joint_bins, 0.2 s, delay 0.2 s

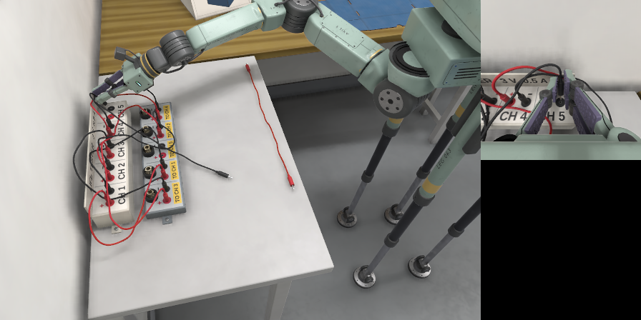R joints 54 105 -94 82 -111 34 43, 1009 -111 106, 88 8 -47, 9 -100 0, 10. Torso joints 570. Base. Camera 728 667 772, -7 -61 -79, -99 12 0

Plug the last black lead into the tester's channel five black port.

129 127 127 130 125 128 130 16 128 128 128 128
